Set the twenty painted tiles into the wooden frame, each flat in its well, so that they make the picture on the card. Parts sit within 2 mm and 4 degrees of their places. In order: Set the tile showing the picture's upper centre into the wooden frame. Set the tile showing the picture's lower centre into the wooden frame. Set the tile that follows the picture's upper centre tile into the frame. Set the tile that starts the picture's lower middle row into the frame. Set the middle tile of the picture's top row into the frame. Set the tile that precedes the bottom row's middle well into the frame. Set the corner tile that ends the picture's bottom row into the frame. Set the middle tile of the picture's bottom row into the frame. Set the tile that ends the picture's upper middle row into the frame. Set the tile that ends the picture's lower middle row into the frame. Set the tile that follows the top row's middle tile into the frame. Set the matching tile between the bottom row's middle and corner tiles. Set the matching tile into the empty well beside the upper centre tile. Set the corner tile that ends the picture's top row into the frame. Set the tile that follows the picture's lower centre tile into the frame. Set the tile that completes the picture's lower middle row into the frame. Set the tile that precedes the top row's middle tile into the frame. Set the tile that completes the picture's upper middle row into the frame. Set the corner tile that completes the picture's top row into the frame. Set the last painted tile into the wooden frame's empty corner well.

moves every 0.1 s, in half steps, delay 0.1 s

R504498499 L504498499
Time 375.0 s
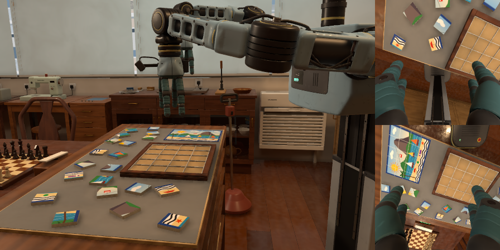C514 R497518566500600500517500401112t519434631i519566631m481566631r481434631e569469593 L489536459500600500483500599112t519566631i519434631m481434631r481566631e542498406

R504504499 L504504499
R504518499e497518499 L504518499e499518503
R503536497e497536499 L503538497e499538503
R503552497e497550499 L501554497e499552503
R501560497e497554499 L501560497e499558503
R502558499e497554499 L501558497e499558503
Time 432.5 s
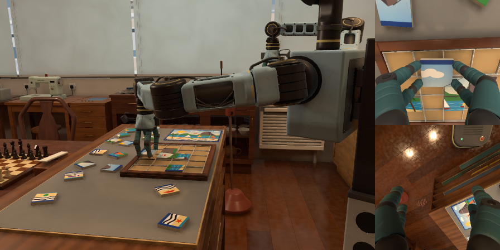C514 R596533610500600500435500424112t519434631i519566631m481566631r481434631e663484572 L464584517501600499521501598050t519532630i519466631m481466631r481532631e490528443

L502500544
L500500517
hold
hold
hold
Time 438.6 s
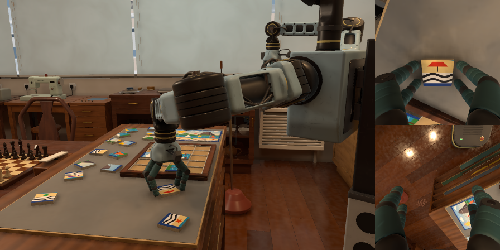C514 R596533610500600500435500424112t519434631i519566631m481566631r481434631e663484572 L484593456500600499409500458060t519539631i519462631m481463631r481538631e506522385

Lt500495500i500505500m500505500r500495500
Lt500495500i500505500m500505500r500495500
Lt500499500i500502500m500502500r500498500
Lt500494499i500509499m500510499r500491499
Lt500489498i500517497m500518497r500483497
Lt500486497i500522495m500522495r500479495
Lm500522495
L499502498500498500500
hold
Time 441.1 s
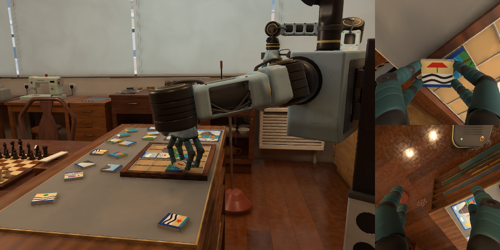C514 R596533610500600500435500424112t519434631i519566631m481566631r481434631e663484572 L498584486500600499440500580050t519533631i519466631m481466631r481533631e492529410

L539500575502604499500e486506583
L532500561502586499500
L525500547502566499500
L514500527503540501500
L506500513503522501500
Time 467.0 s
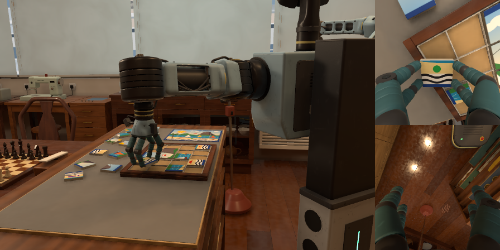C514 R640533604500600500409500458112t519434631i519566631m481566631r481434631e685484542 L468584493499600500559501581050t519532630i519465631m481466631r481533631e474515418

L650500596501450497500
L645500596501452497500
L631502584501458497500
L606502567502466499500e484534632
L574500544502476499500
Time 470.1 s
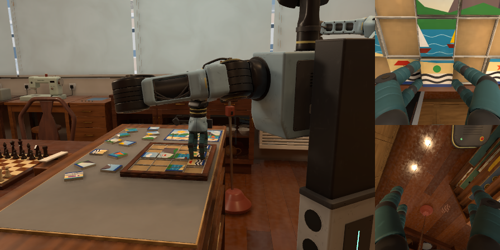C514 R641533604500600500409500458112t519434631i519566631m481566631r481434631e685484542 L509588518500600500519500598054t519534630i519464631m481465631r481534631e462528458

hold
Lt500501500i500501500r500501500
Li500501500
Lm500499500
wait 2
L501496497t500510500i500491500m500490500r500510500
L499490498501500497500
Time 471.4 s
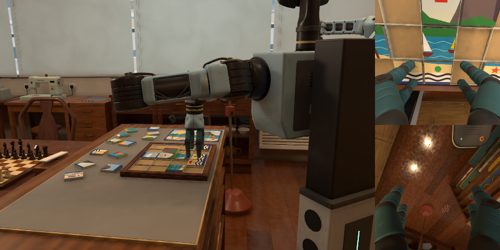C514 R641533604500600500409500458112t519434631i519566631m481566631r481434631e685484542 L505585518500600500514500599075t519546631i519454631m481454631r481545631e462526454

L357494490500460500500
L346498490500456500500
L342500489501456502500
L342500489501456502500
L342500489499456503500
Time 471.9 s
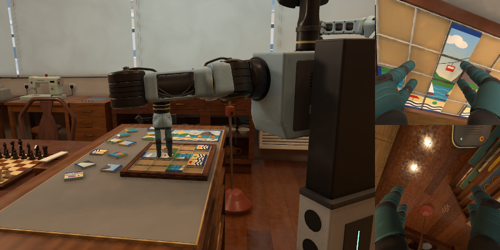C514 R640533604500600500409500458112t519434631i519566631m481566631r481434631e685484542 L475584516502600500485500599075t519546631i519454631m481454631r481546631e464522440

L344500490499456503500
L344500490499456503500
L344502490501454502500
L344502490501454502500
L349506491499456504500
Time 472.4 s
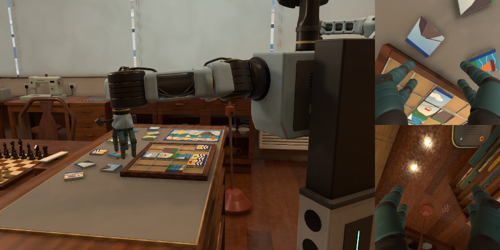C514 R640533604500600500409500458112t519434631i519566631m481566631r481434631e685484542 L440584514502600500453501588075t519546631i519454631m481454631r481546631e463522442

L356508493499460504500e489508572
L382508494499466504500e494508570
L410506495499474504500e495506565
L446506496499484504500
L474504498
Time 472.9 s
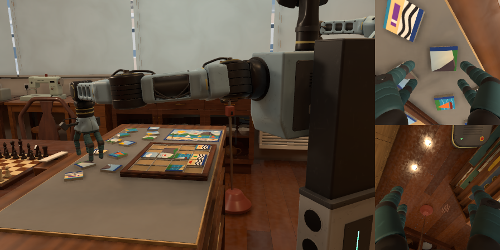C514 R640533604500600500409500458112t519434631i519566631m481566631r481434631e685484542 L412586513502600500431501572075t519546631i519454631m481454631r481546631e462524455

L491502499
hold
hold
L503500501500500500500
hold
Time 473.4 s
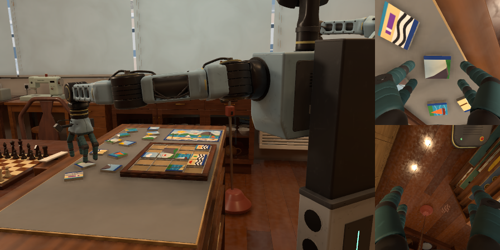C514 R640533604500600500409500458112t519434631i519566631m481566631r481434631e685484542 L408586512500600500428500570075t519546631i519454631m481454631r481546631e462525458

L502498499
hold
L502504499t500494500i500505500m500505500r500494500
L504516499
L504526501t500494500i500505500m500505500
L504532501500498500500t500494500i500505500m500505500r500495500
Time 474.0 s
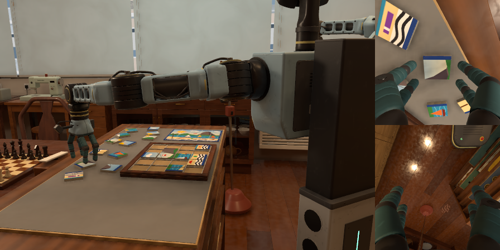C514 R640533604500600500409500458112t519434631i519566631m481566631r481434631e685484542 L408588513500600500428500570067t519541631i519458631m481458631r481541631e462525458

L504530499t500495500i500505500m500505500r500495500
L504522499t500495500i500505500m500505500r500495500
L503514497t500495500i500505500m500505500r500495500
Lt500495500i500505500m500505500r500495500
Lt500500501i500505500m500505500r500495500
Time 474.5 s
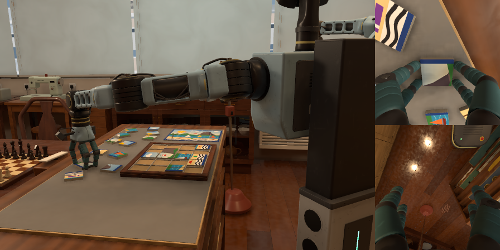C514 R640533604500600500409500458112t519434631i519566631m481566631r481434631e685484542 L409593513501600500428500569054t519534631i519464631m481464631r481535631e462527459

Lt500499500i500501500m500501500r500499500
Lt500494499i500509499m500508499r500492499
Lt500489498i500516497m500516497r500484497
Lt500486497i500522495m500521495r500478495
Li500521496m500521496
Lm500520496r500480496
hold
L501498497
L502490499
L502480499500502500500
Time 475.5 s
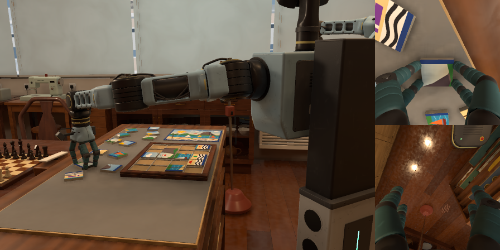C514 R640533604500600500409500458112t519434631i519566631m481566631r481434631e685484542 L409593513500600500428500569050t519532630i519466631m481466631r481533631e462527459

L510464503500508500500
L522456509500518500500
L543456521500540500500
L564464531500560500500
L584478541498580501500
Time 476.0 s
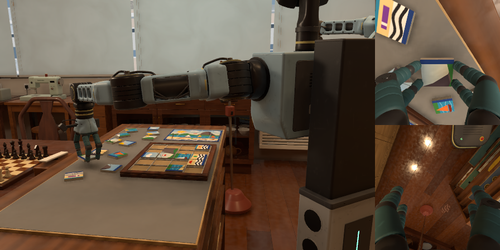C514 R640533604500600500409500458112t519434631i519566631m481566631r481434631e685484542 L413586515500600500439500579050t519532630i519466631m481466631r481533631e462525457

L597488547498592501500
L604496551500598500500
L607498552499600498500
L609500553499600498500
L607500554499602498500
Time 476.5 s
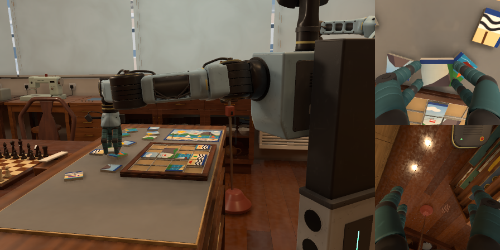C514 R640533604500600500409500458112t519434631i519566631m481566631r481434631e685484542 L433584526499600499503501600050t519532630i519466631m481466631r481533631e462525454

L607500554501602497500
L607500552501602497500e500504538
L607500552499600498500e502500542
L607498552499600498500
L607498552499600498500
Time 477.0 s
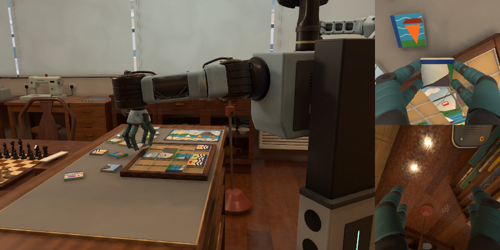C514 R640533604500600500409500458112t519434631i519566631m481566631r481434631e685484542 L456585538499600499571501570050t519532630i519466631m481466631r481533631e462525461

L605500553499600498500
L602500551499598498500
L597500547501592497500
L581500538501578497500
L561500530501558497500
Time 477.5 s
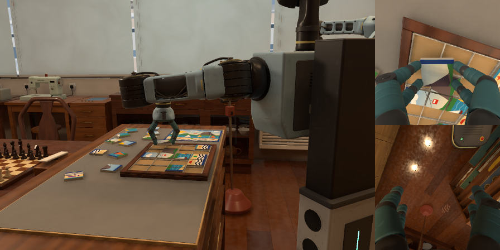C514 R640533604500600500409500458112t519434631i519566631m481566631r481434631e685484542 L478585549499600499600501504050t519532630i519466631m481466631r481533631e464527473

L537500517500536500500
L520500508500518500500
hold
hold
hold
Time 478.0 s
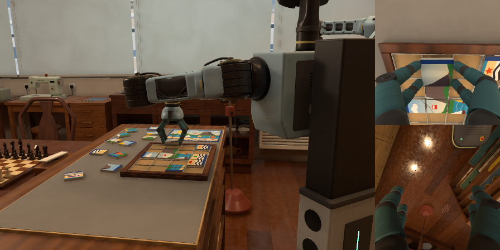C514 R641533604500600500409500458112t519434631i519566631m481566631r481434631e685484542 L485585553499600499598501482050t519532630i519466631m481466631r481533631e465528479

L499508496501500497500
L498516494501502497500
L498522494
L500522494502504499500
L501518496
L501512496
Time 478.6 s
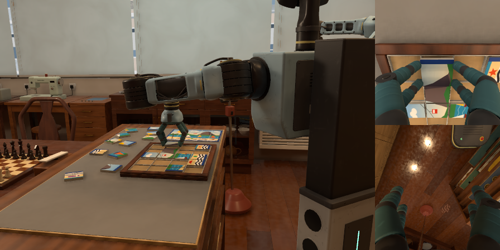C514 R641533604500600500409500458112t519434631i519566631m481566631r481434631e685484542 L485588552501600500598499481050t519532630i519466631m481466631r481533631e465529478

L499506498
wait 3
Lt500493499i500510498m500510498r500490498
Lt500501500i500501500m500501500r500501500
Lt500502500i500498500m500498500r500502500
Lt500503500i500497500m500497500r500503500
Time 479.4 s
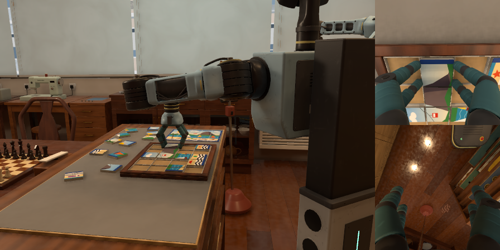C514 R641533604500600500409500458112t519434631i519566631m481566631r481434631e685484542 L485590552501600500598500480053t519534631i519465631m481465631r481534631e465530478

hold
hold
Lt500501500i500500501
hold
Li500501500
Lt500501501
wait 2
L501492497t500509500i500491500m500491500r500510500
L497486497
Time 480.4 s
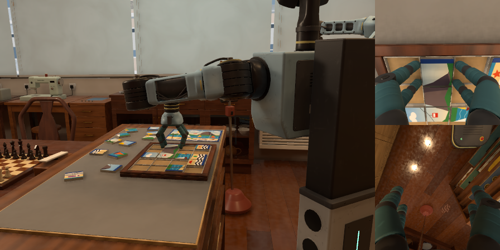C514 R641533604500600500409500458112t519434631i519566631m481566631r481434631e685484542 L485590552501600500598500480058t519537631i519463631m481463631r481536631e465530478

L485476494501502502500i500492500
L467472490501508502500r500504500
L430470480500516500500
L394476469500526500500
L359486460500532500500
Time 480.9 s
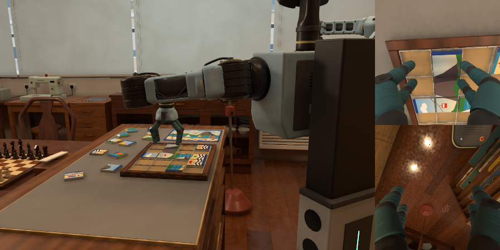C514 R641533604500600500409500458112t519434631i519566631m481566631r481434631e685484542 L477585550500600500597500475075t519546631i519455631m481454631r481546631e464528475

L338496454500538500500
L329502453498540501500
L336506455499538503500
L362508463501532502500
L397508470501524502500
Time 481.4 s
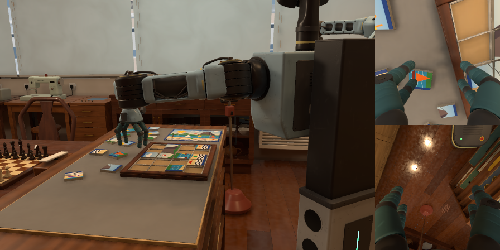C514 R640533604500600500409500458112t519434631i519566631m481566631r481434631e685484542 L443585541501600500586499449075t519546631i519454631m481454631r481546631e462526467

L436506480501516502500
L469504490
L490502495
hold
hold
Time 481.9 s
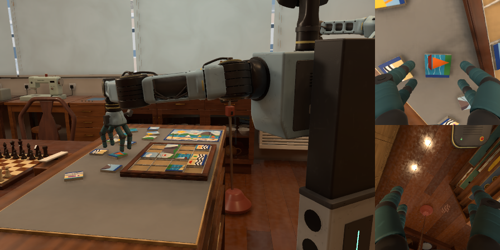C514 R640533604500600500409500458112t519434631i519566631m481566631r481434631e685484542 L432586538500600500581500441075t519546631i519454631m481454631r481546631e462526468

L502514499501502502500t500495500i500505500m500506500r500494500
L502526499
L502536499500504500500i500505500m500506500
L502534499t500495500i500505500m500506500r500495500
L502530499500502500500t500495500i500505500m500506500r500495500
L501520497t500495500i500505500m500505500r500495500e500500506
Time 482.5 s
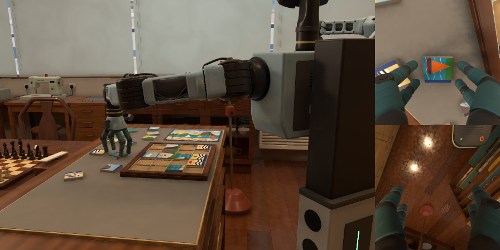C514 R640533604500600500409500458112t519434631i519566631m481566631r481434631e685484542 L432591538500600500580500440065t519540631i519460631m481460631r481540631e463528468

L501510497t500495500i500505500m500505500r500495500
Lt500495500i500505500m500505500r500495500
Li500505500m500505500r500495500
Lt500495500i500505500m500500501r500500501
Lt500499500i500501500m500499500
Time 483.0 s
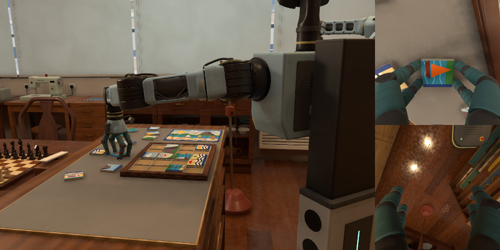C514 R641533604500600500409500458112t519434631i519566631m481566631r481434631e685484542 L432593538500600500580500440054t519535631i519465631m481466631r481535631e463528469

Lt500495499i500507499m500508499r500492499
Lt500490498i500515497m500517497r500483497
Lt500486497i500521495m500523495r500477495
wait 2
L499492498i500520496
L501482497500498500500
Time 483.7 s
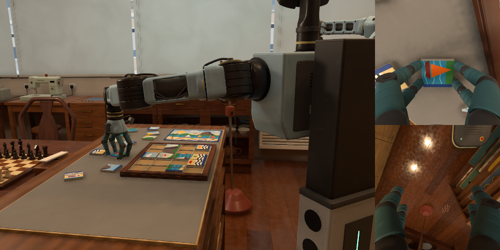C514 R641533604500600500409500458112t519434631i519566631m481566631r481434631e685484542 L432593538500600500580500440050t519533631i519467631m481467631r481534631e463528469

L506466500500492500500
L513456500501480502500
L528456503501460502500
L542462505500438500500
L556476508502418499500
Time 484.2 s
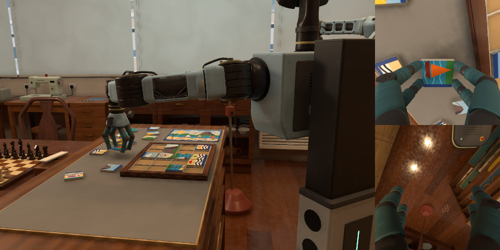C514 R640533604500600500409500458112t519434631i519566631m481566631r481434631e685484542 L435586539499600500588501453050t519533631i519467631m481467631r481534631e462526467

L563490510502404499500
L567498509502398499500
L568500508499396498500
L569498510499394498500
L569498510499394498500
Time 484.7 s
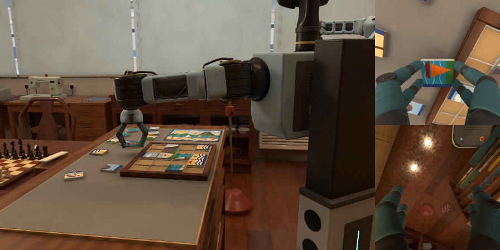C514 R640533604500600500409500458112t519434631i519566631m481566631r481434631e685484542 L448585541499600500597501522050t519533631i519467631m481467631r481534631e462526465

L569498510502394499500
L569500510502394499500
L569500510502394499500e501498510
L569498510500394500500
L569498510500394500500
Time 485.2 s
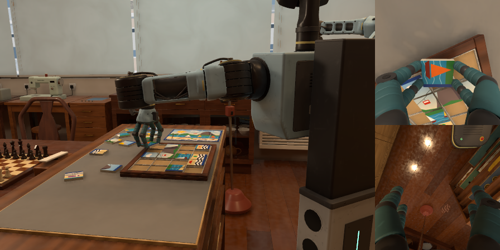C514 R640533604500600500409500458112t519434631i519566631m481566631r481434631e685484542 L463585544499600501552500585050t519533631i519467631m481467631r481534631e462527467

L569500510499394498500
L568500508501394497500
L569500510501394497500
L568498508500394500500
L569498510500394500500
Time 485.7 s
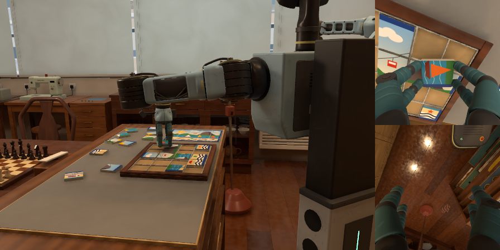C514 R640533604500600500409500458112t519434631i519566631m481566631r481434631e685484542 L478585546500600500476500597050t519533631i519467631m481467631r481534631e463528470

L569498510500394500500
L569500510502394499500
L567500509502396499500
L564502508501402497500e511506532
L553502505499418498500e510502528
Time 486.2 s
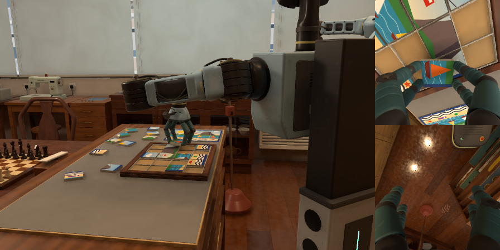C514 R641533604500600500409500458112t519434631i519566631m481566631r481434631e685484542 L493585549499600500414499552050t519533631i519467631m481467631r481534631e465530477

L539500503499438498500
L524500502500462500500
L511500501500480500500
hold
hold
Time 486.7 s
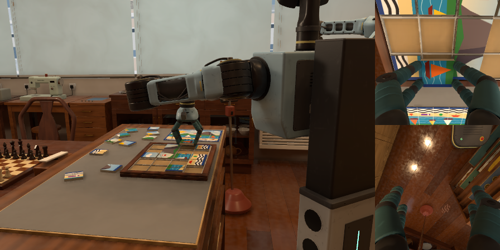C514 R641533604500600500409500458112t519434631i519566631m481566631r481434631e685484542 L499585550499600500402499518050t519533631i519467631m481467631r481534631e466530481

hold
L501504496
L501508496502502499500
L501512496
L501512496
L501510496
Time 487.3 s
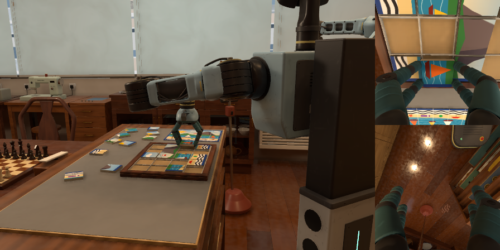C514 R641533604500600500409500458112t519434631i519566631m481566631r481434631e685484542 L499587550500600500402500518050t519533631i519467631m481467631r481534631e466531481

L501508496
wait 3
Lt500491499i500515498m500516497r500484497
Lt500497499i500505499m500506499r500495499
Lt500501500i500499500m500499500r500501500
Lt500503500i500497500m500497500r500503500
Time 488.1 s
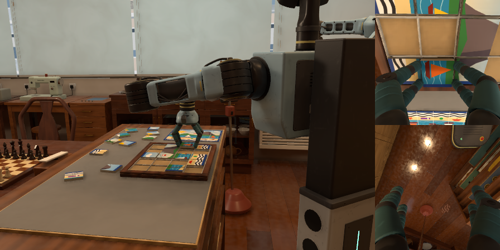C514 R641533604500600500409500458112t519434631i519566631m481566631r481434631e685484542 L500588550500600500402500518052t519534630i519466631m481466631r481534631e466532480

hold
hold
hold
hold
L499494498t500506500i500493500m500493500r500507500
L497490497499500498500t500509500i500490500m500490500r500509500
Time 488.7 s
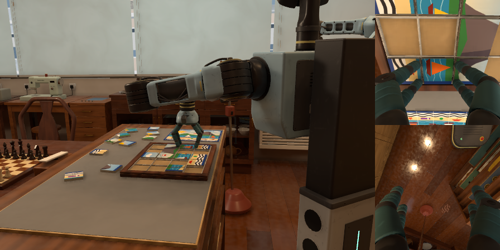C514 R641533604500600500409500458112t519434631i519566631m481566631r481434631e685484542 L500588550500600500402500518057t519536631i519464631m481464631r481537631e466532480

L489482491499494498500
L474478479500484500500t500505500r500505500
L446478459500464500500
L415482438500446500500
L388490420500430500500
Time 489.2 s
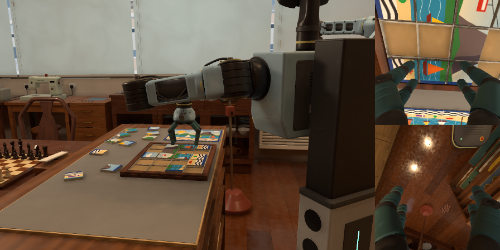C514 R641533604500600500409500458112t519434631i519566631m481566631r481434631e685484542 L496585547500600500400500509075t519546631i519454631m481455631r481545631e465530476

L371496407500418500500
L362498401498412501500
L359500398498410501500
L359500398498410501500
L361502398498410501500
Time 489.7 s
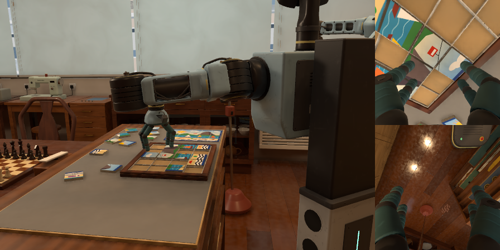C514 R640533604500600500409500458112t519434631i519566631m481566631r481434631e685484542 L469584528501600500412501452076t519546631i519454631m481455631r481546631e462525451

L364504401498412501500
L371506407498418501500
L393508423499432503500
L418508441499448503500
L452506464499468503500
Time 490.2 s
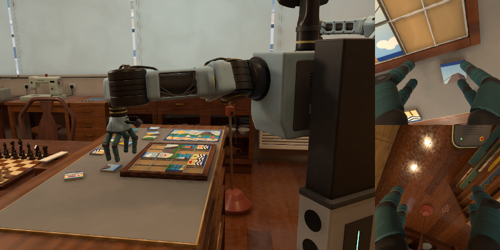C514 R640533604500600500409500458112t519434631i519566631m481566631r481434631e685484542 L440585508501600500458501409076t519546631i519454631m481455631r481546631e465520436

L476504481
L493502492501494502500
hold
hold
L502498499500500500500
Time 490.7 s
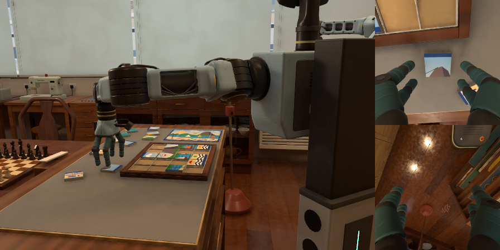C514 R640533604500600500409500458112t519434631i519566631m481566631r481434631e685484542 L433586503500600500472500404076t519546631i519454631m481455631r481546631e466520434

hold
hold
L504512499t500494500i500506500m500506500r500495500
L505524496500498500500
L505534496500496500500t500494500r500495500
L505534496t500494500i500505500m500505500r500495500
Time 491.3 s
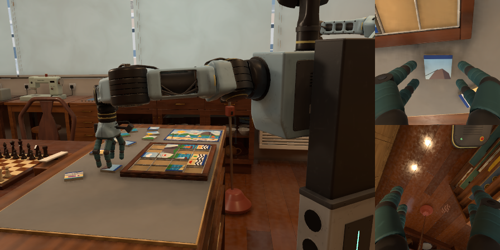C514 R640533604500600500409500458112t519434631i519566631m481566631r481434631e685484542 L434589503501600500473500404067t519541631i519458631m481459631r481542631e466520434

L504528499t500495500i500505500m500505500r500495500
L504520499t500495500i500505500m500505500r500495500
L501510497t500495500i500505500m500505500r500495500
Lt500495500i500505500m500505500r500495500
Lt500500501i500501500m500505500r500495500
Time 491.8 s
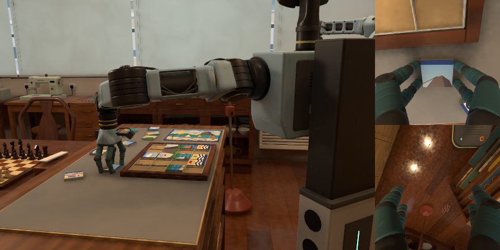C514 R640533604500600500409500458112t519434631i519566631m481566631r481434631e685484542 L434593503500600500474500404054t519534631i519464631m481464631r481537631e465521435

Lt500501500m500501500
Lr500495500
L502502499500500500500t500497500i500505500m500504500
Lt500491498i500513498m500513498r500488498
Lt500486497i500520496m500520496r500480496
Lt500486497i500521495m500522495r500478495
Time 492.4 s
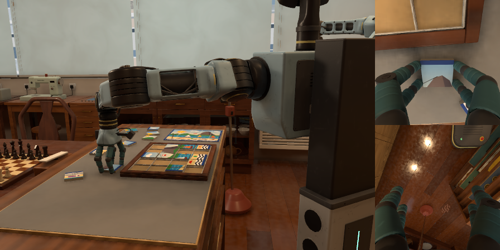C514 R640533604500600500409500458112t519434631i519566631m481566631r481434631e685484542 L434593503500600500474500404051t519533631i519465631m481466631r481534631e465521435

Li500521496r500480496
L501496497
L501486497
L503472501500504500500
L506458504500512500500
L513454513500530500500
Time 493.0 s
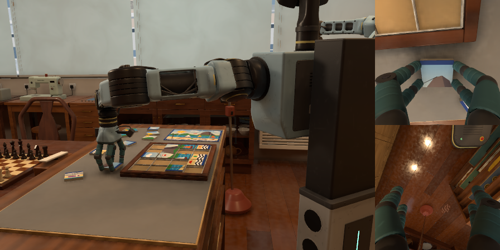C514 R640533604500600500409500458112t519434631i519566631m481566631r481434631e685484542 L434591503500600500472500404050t519532630i519466631m481467631r481533631e466520435

L520460521500552500500
L530472532500576500500
L536484538500592500500
L540492543500602500500
L541496545500606500500
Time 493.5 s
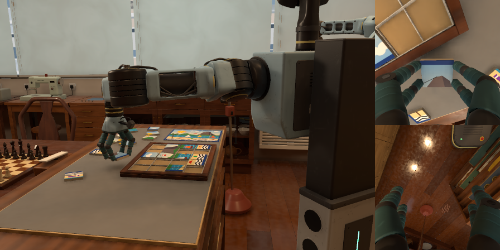C514 R640533604500600500409500458112t519434631i519566631m481566631r481434631e685484542 L440584509500600500431500428050t519532630i519466631m481467631r481533631e465521436

L543498544500608500500
L543500544500608500500
L543500544502606499500e491508535
L541498545502606499500e492506539
L540498543500608500500e493504541
